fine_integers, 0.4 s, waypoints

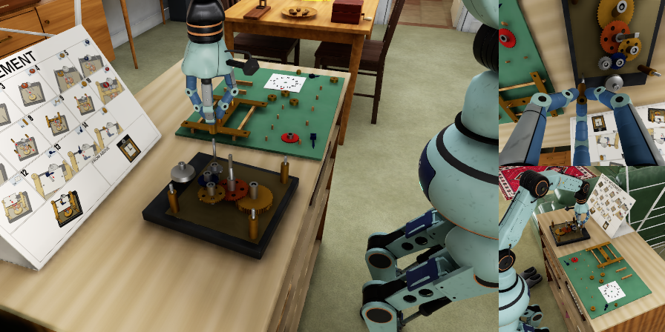R 506 213 145, 0 0 -100, 67 74 0, 11, tips 0 -13 146, 12 7 146, -12 6 146. Base. Camera 240 786 500, 25 -75 -61, -95 -31 -1
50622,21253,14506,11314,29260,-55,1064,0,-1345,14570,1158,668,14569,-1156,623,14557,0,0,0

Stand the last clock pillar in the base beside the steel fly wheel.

50769,21646,14093,11231,29292,63,0,0,-652,14241,271,152,14060,-349,216,14147,5,-6,0
